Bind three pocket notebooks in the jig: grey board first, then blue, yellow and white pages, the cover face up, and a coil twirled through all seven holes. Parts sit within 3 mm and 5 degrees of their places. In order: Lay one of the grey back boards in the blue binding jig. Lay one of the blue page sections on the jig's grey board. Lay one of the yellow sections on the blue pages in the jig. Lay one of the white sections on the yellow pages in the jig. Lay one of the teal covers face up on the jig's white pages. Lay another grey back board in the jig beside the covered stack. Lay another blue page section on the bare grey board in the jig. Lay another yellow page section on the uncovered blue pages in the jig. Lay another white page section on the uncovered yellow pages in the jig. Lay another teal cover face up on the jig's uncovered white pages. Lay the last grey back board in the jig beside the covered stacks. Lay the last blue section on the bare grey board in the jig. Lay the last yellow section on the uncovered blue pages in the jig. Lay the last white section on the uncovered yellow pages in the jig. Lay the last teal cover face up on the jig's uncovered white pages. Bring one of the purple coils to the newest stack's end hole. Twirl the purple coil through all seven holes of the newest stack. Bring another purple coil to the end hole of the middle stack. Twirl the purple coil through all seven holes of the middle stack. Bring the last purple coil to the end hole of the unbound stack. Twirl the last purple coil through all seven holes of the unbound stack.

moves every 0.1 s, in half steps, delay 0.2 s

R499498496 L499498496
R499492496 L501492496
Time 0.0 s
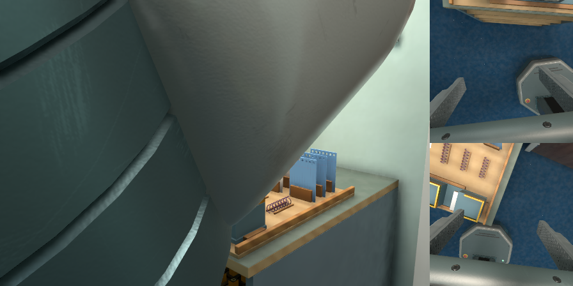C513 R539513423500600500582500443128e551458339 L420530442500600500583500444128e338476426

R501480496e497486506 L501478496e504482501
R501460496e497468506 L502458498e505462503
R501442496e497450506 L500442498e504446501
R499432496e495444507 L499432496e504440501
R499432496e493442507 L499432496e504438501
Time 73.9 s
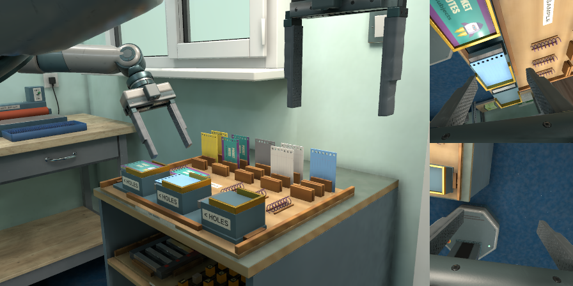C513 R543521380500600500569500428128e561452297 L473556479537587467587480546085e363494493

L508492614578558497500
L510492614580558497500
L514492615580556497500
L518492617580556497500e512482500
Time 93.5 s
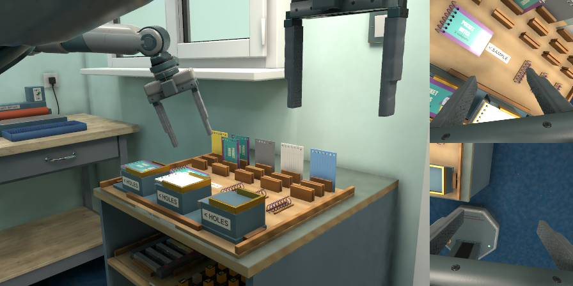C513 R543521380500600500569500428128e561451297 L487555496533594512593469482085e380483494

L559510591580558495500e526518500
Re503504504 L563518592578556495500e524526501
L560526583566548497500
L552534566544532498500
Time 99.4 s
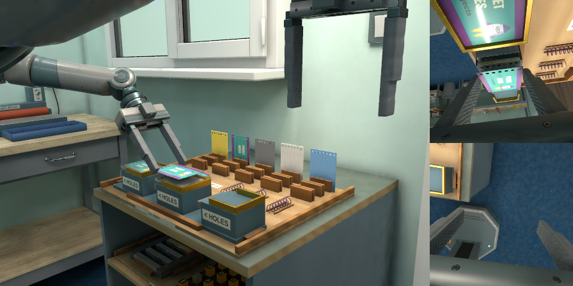C513 R543521380500600500569500428128e561451297 L472566466548572450572500569073e357500491

L507510489
L509510489
L507508489
L505506491
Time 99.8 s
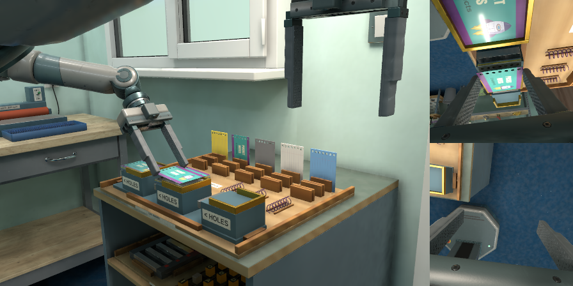C513 R543521380500600500569500428128e561451297 L473567465546575452572501569073e359499492

hold
hold
hold
hold
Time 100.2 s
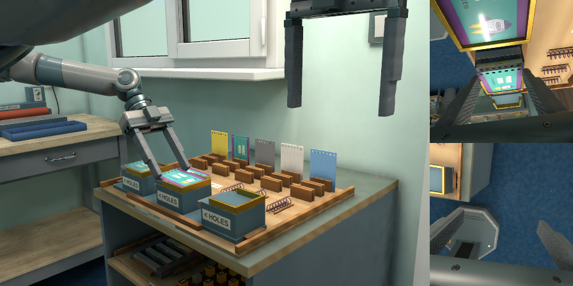C513 R543521380500600500569500428128e561451297 L474569464546575452572501569073e360500492

L500498498502500500512
hold
hold
hold
L498486500
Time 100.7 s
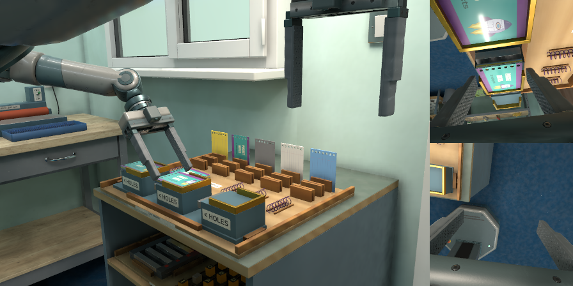C513 R543521380500600500569500428128e561451297 L474569464546575452572500569085e360500492

L494466503
L500440512508506499500
L512420525520516499500
L532422538540530498500
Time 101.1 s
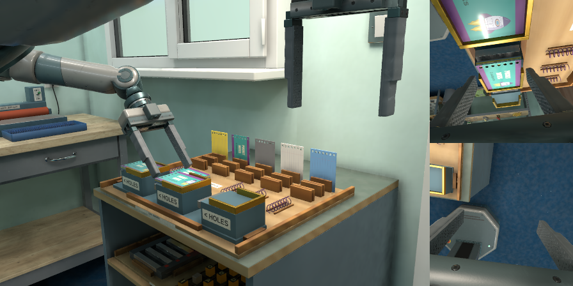C513 R543521380500600500569500428128e561451297 L474565465545575452573500569085e359498492

L551444549556544498500e588444512
L566472555570552498500e608444509
L573488561576556497500
L577492562578558497500
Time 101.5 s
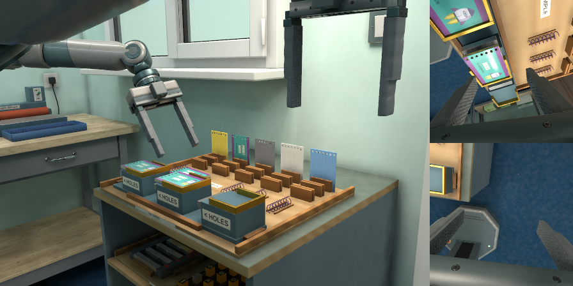C513 R543521380500600500569500428128e561451297 L480555472538586465585483550085e370490494

L578492564578558497500
L580492566578558497500
L584496565580558497500e593470489
L588496569580558497500e591472485
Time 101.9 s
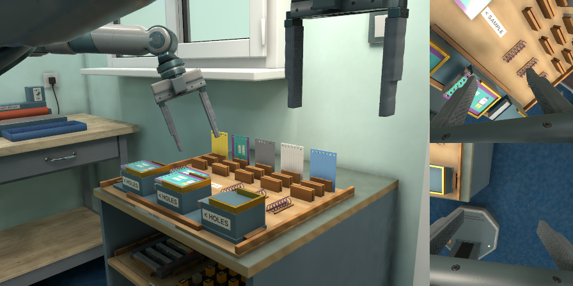C513 R543521380500600500569500428128e561451297 L493555482532595493594469510085e386483494

L591498572580558495500e583482484
L593502576580558495500e578492483
L598504579578560495500e570504484
L600510581578558497500e572512482
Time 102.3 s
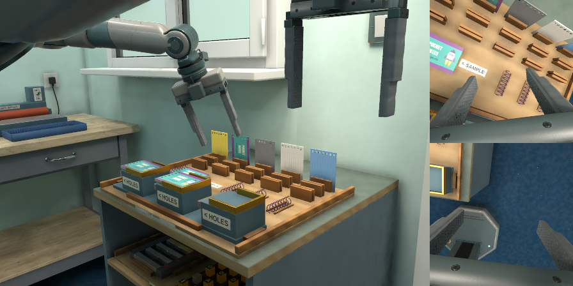C513 R543521380500600500569500428128e561451297 L507555494536590523590473466085e400480491

L602518583576556495500e568526482
L593528574564548497500
L573534559542532496500
L546530538522516497500
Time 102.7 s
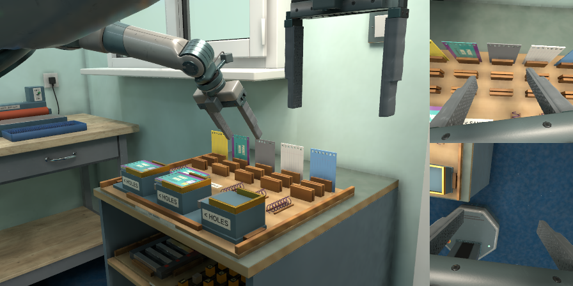C513 R543521380500600500569500428128e561452297 L523557507548576545574493433085e410482489

L521522519
hold
hold
hold
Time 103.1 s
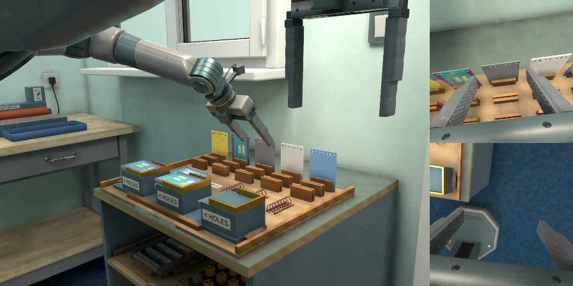C513 R543521380500600500569500428128e561451297 L529561513551571548569499428085e414486488

L498500500500500500500
hold
hold
L505506503
L509514509
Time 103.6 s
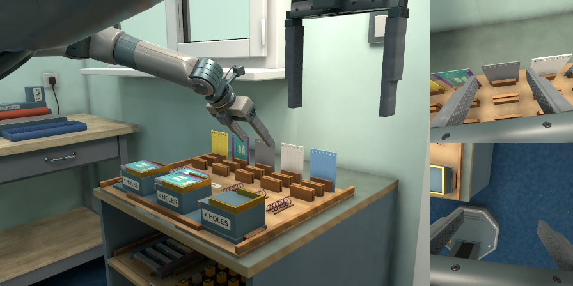C513 R543521380500600500569500428128e561452297 L529561513552571548569499428085e414486488

L516524514502502500500
L521530517
L521530519
L516526516
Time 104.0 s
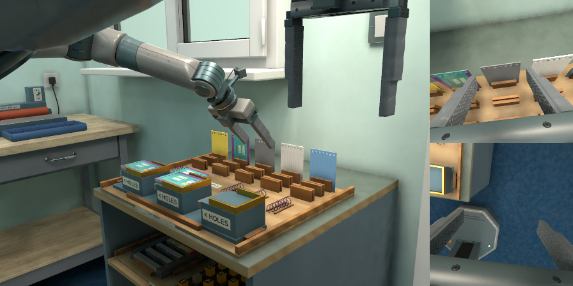C513 R543521380500600500569500428128e561452297 L531564514552571548569500427085e416489487

L510516511
L505506505
hold
hold
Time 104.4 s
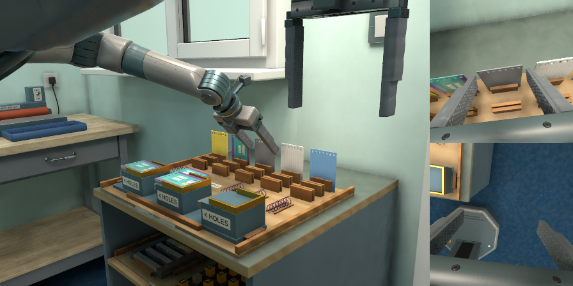C513 R543521380500600500569500428128e561451297 L534568517552570548568500427085e419492486

hold
L498498498500500500486
hold
hold
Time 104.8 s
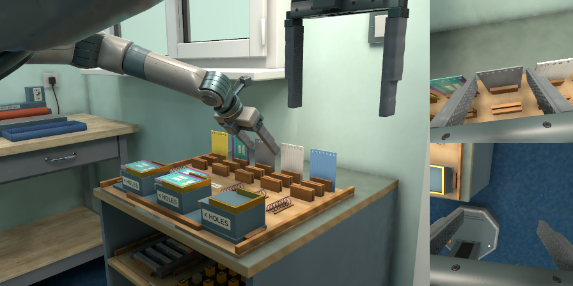C513 R543521380500600500569500428128e561451297 L534568517552570549568500427073e419492486

hold
L498486500e508488497
L498468500
L498444498
L495428497498498500500
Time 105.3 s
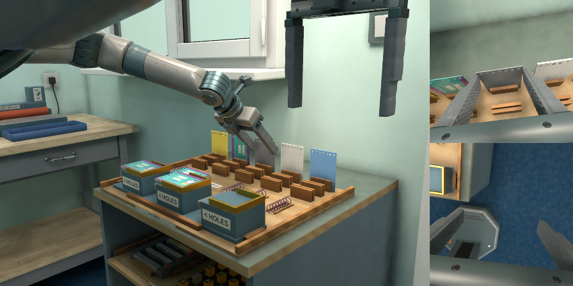C513 R543521380500600500569500428128e561451297 L535567517552570548568500427073e419490486

L483420480490492499500
L465426450474482502500e480450505
L444436417456470502500e477448505
L428446387440458502500e473454506
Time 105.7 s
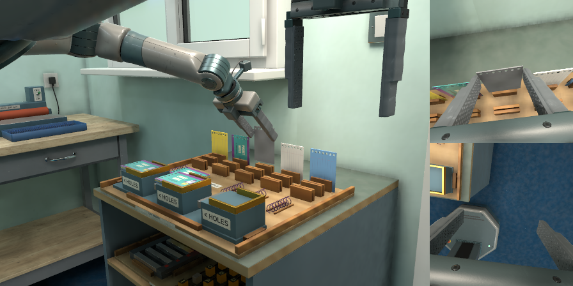C513 R543521380500600500569500428128e561451297 L533556515550573547571496430073e416483487

L422458372430450504500e471464506
L425470365424446505500e478478505
L435484368420444505500
L444494371418444505500
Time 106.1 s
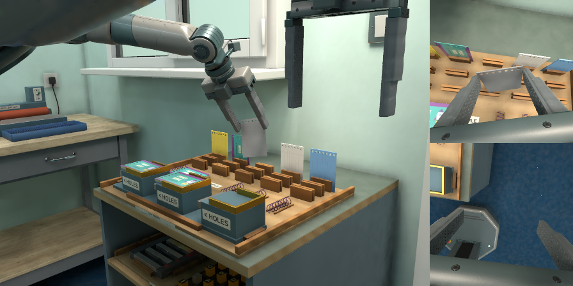C513 R543521380500600500569500428128e561451297 L522549496540586530586476454073e411476488

L452502373418444505500
L454508375418444503500e473536512
L456512375418444503500e467542513
L457520377418444503500
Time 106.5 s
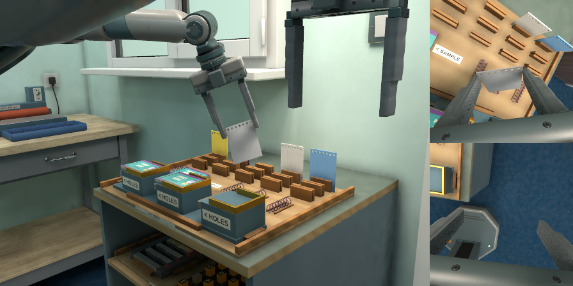C513 R543521380500600500569500428128e561451297 L514548476534594501594466496073e407479490

L457528379418444503500
L457536381418444503500
L455548383420446503500
L454560385424448503500
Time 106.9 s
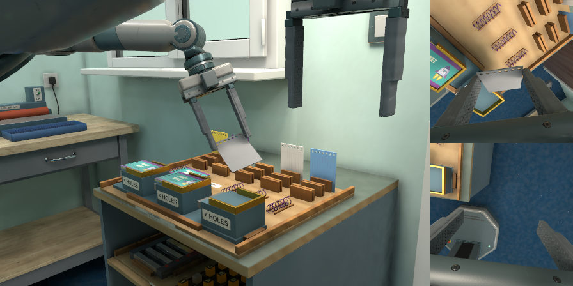C513 R543521380500600500569500428128e561452297 L508552457537588471589475538073e399488492

L458566399436456503500
L465560420452466503500
L476544447470480502500e467544498
L486526472484490500500
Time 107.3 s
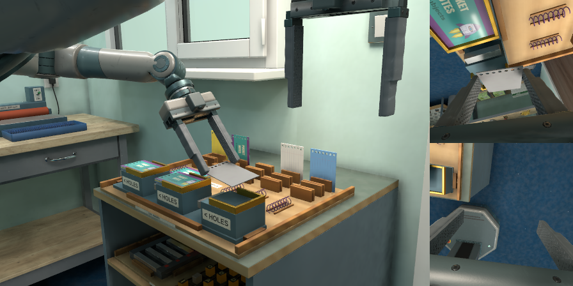C513 R543521380500600500569500428128e561452297 L501562441547574452576495565073e388502493

hold
hold
hold
hold
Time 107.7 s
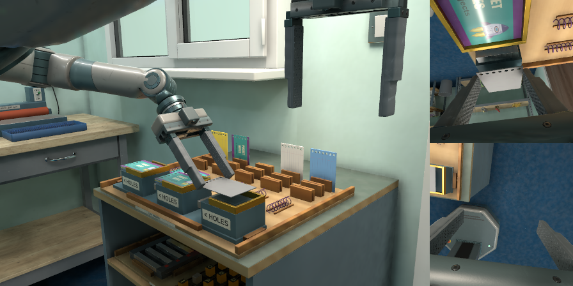C513 R543521380500600500569500428128e561451297 L500566437549571449573500569073e386504493

L498502498507500507500
L497508496512500512500
L501512494512502512500
L505514489
L507516489
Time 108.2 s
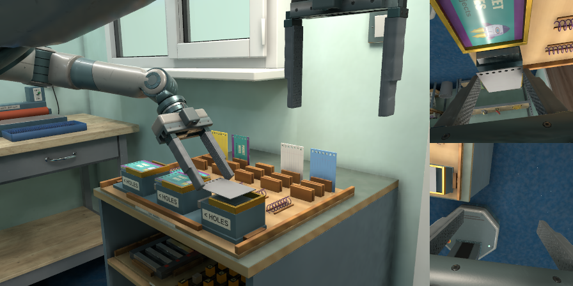C513 R543521380500600500569500428128e561451297 L500567437546574451573500569073e389502493

L507516489
L505512489
L505510491
hold
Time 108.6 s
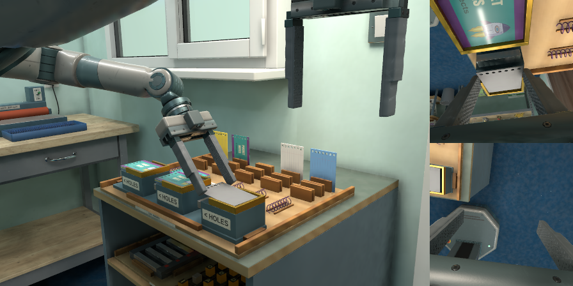C513 R543521380500600500569500428128e561451297 L501569436544576452573501568073e392503492

hold
hold
hold
L498498498500500500512
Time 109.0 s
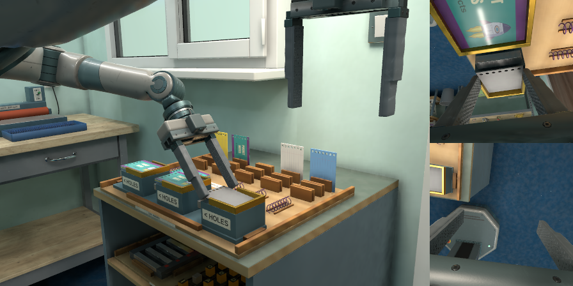C513 R543521380500600500569500428128e561451297 L502571435544576452573501568073e392503492

hold
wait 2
L498494498
L496476501
L497452506504502499500
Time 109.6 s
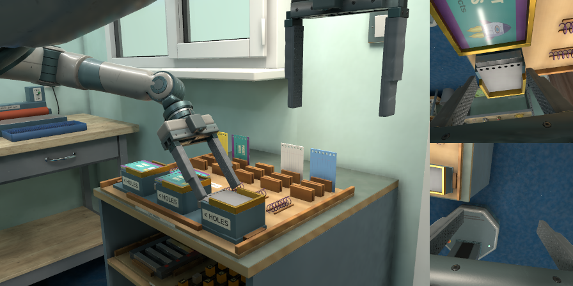C513 R543521380500600500569500428128e561451297 L502571435544576452573501568085e392503492

L506428517514510498500
L522414529530522498500
L546430538548536497500e583420488
L567454545562548497500
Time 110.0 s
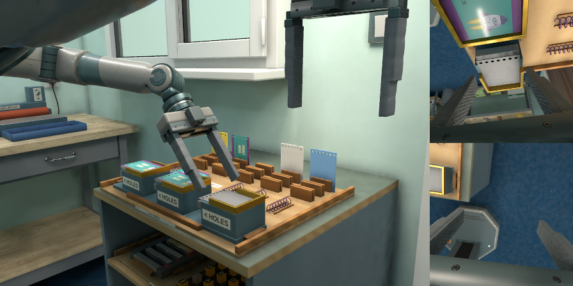C513 R543521380500600500569500428128e561451297 L502563437543578454575498566085e393497493

L579478548572556498500
L584488551576558497500
L586490553578558497500
L586490555578558497500e620440445
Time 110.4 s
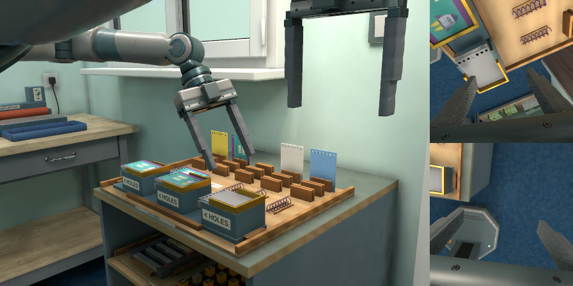C513 R543521380500600500569500428128e561451297 L512556444534590472589479541085e411485489

L591490558578558497500e611448442
L593492560580558495500e601456442
L598494563580560495500e595468440
L600498565580560495500e587478442
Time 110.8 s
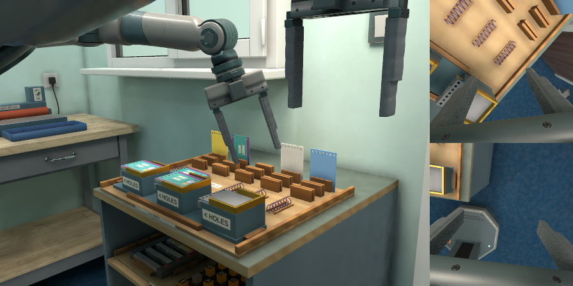C513 R543521380500600500569500428128e561451297 L526555453531595502595469498085e429477480

L605500570578560495500e581488442
L607506572578558495500e575504445
L609514576576558495500e571520448
L607520574570554496500e562532453
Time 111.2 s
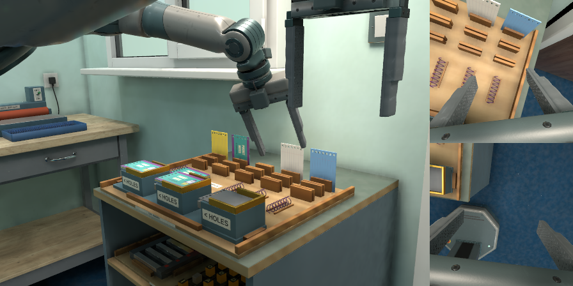C513 R543521380500600500569500428128e561451297 L543555464538588530587478456085e442473472

L587528563552540497500e549540463
L561532548532524496500e539542472
L532528528e522536485
L512516514506504497500
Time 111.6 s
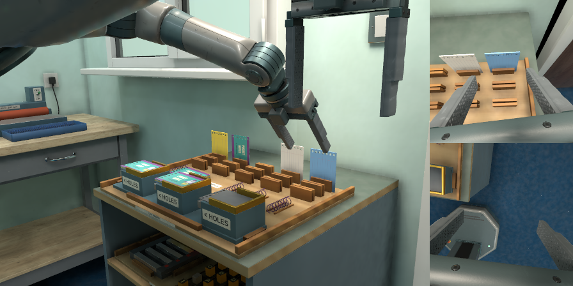C513 R543521380500600500569500428128e561451297 L559558475549573547571498430085e451478465

L503506504
hold
hold
hold
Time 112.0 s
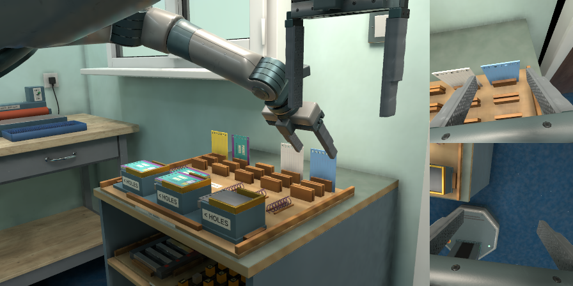C513 R543521380500600500569500428128e561451297 L562561478551571549569500427085e452480464

hold
L496498501
L494498503
hold
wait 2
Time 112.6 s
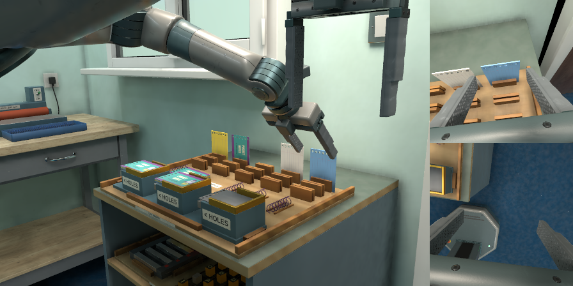C513 R543521380500600500569500428128e561451297 L562561478551571549569500427085e451480465

hold
L503506504
L509516509
L516526516
L521530519
L519530518500502498500
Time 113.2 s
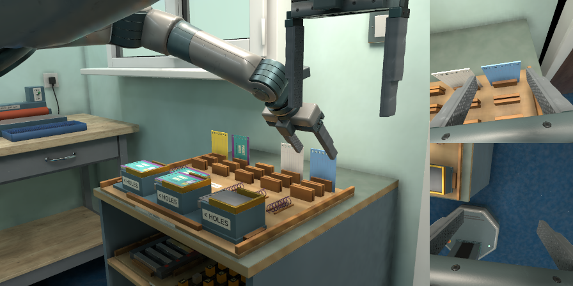C513 R543521380500600500569500428128e561451297 L563563479551571549569500427085e452482464

L516526514
L510514511
hold
L500500502
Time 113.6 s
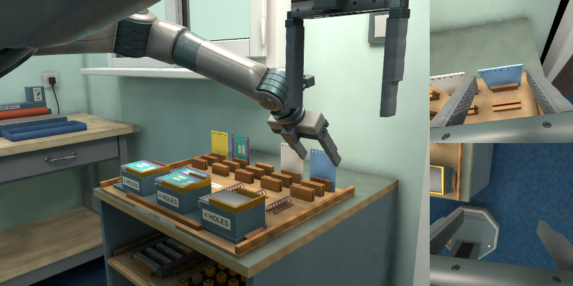C513 R543521380500600500569500428128e561451297 L567568482552571548568500427085e454487463

hold
hold
hold
L496498501500500500486
hold
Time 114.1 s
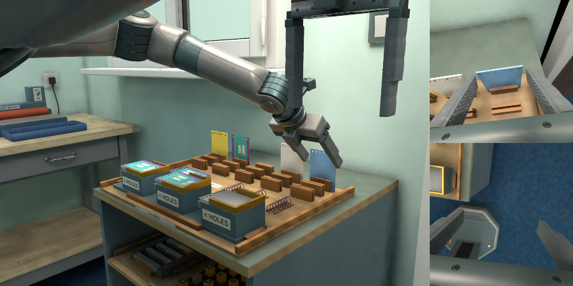C513 R543521380500600500569500428128e561451297 L567569482552570548568500427085e454488462

hold
hold
L496486501
L496466501
L496444499e500468500
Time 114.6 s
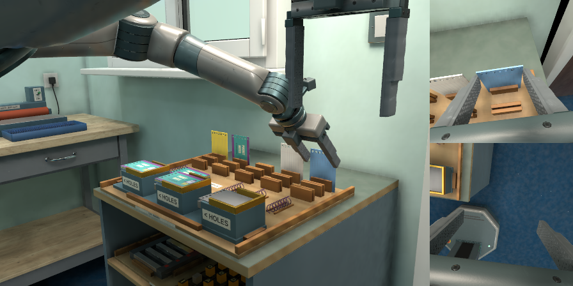C513 R543521380500600500569500428128e561451297 L567568482552570548568500427073e454488462

L495426497498498500500e498452498
L479422483490492501500
L454426462474482502500
L424436436456470502500
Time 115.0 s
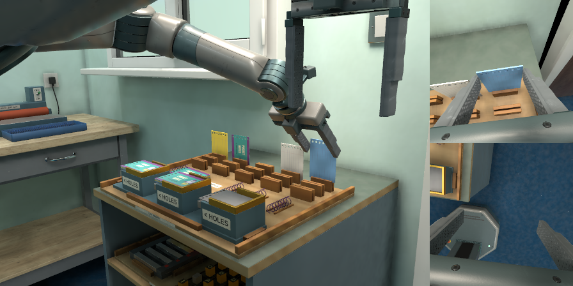C513 R543521380500600500569500428128e561451297 L567559482551571548569499428073e453480463

L400446417440458502500e449452537
L387458411428450504500e440466545
L383472413422446505500e434484550
L388484419420444505500e429508554
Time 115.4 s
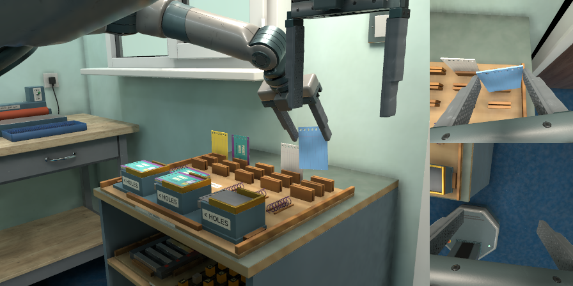C513 R543521380500600500569500428128e561451297 L554550470543583536582481445073e445472469

L393494426420444505500e421522557
L396502434420444505500e419536558
L396508438418444503500e408546561
L399512439418444503500
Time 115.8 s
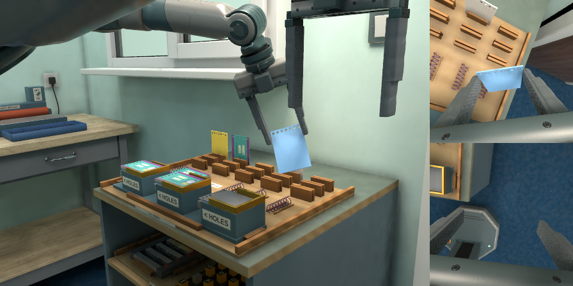C513 R543521380500600500569500428128e561451297 L535548457534594505594466490073e433473478

L397520442418444503500
L397528444418444505500
L396538446418444505500
L396548448420444505500
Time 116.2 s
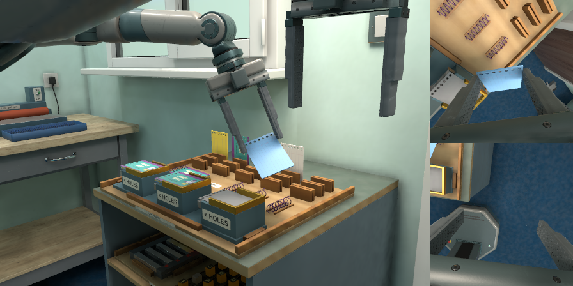C513 R543521380500600500569500428128e561451297 L521551449536591478591470528073e416482487

L396558448424446505500e361600529
L407562454436456503500e372586520
L424558462452468503500e400568510
L450542475470480500500e438550503
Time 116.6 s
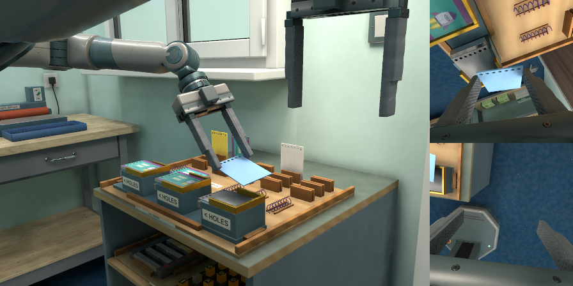C513 R543521380500600500569500428128e561451297 L504561440546575453577493564073e394497493

L474524485e466528501
Le486514500
hold
hold
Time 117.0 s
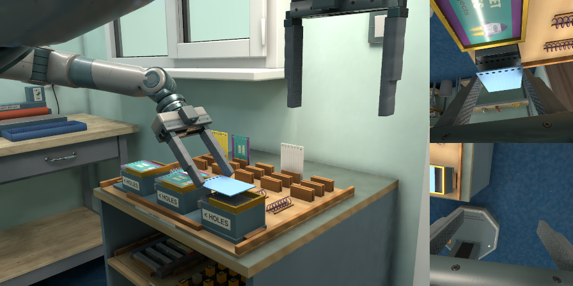C513 R543521380500600500569500428128e561451297 L500565438549571449573499569073e385503493

hold
L498498498
hold
L499498496
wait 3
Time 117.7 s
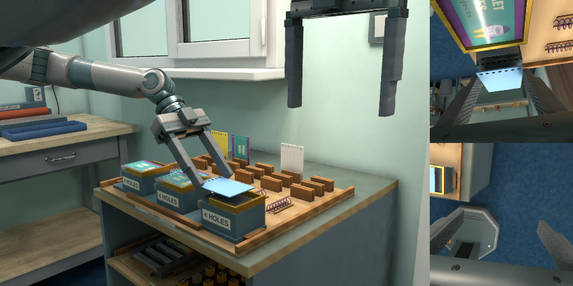C513 R543521380500600500569500428128e561451297 L499565437549571449573500569073e385503493

hold
L499502496505500503500
L501506496507500507500
L503510494507500507500
L507514491
